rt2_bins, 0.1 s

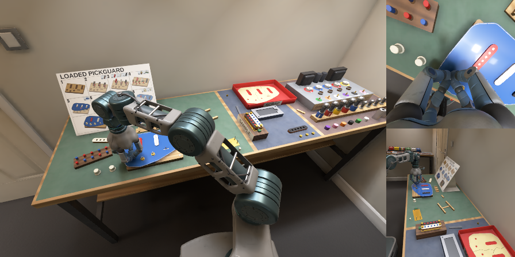R 458 402 45, 0 0 -100, 1 -100 0, 1, tips 0 -10 155, 9 0 155, 0 10 155, -11 0 155. Base. Head -3 44. Camera 21 158 614, 72 -3 -69, -5 -100 0

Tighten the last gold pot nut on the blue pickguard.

0 128 128 128 128 128 115 255 128 128 128 128 128 128 128 128 128 128 128 128 128 128 128 128 128
